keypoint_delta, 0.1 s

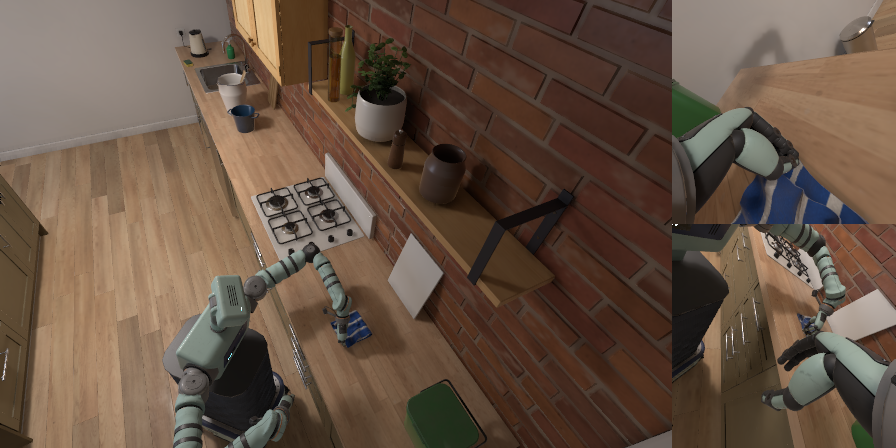R -135 1443 415, -1 100 0, 34 0 94, 40, tips 12 13 104, 18 66 105, 3 66 106. L 74 1579 742, 0 100 -1, -12 1 99, 0, tips 12 -29 103, 17 -33 102, 3 -38 104. Camera 1590, 2 73 68, 100 -3 0

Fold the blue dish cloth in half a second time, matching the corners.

R501500500498500495501500504t500500500i500500500m500500500 L500504500500500499500500499t502485495i499507496m501505498
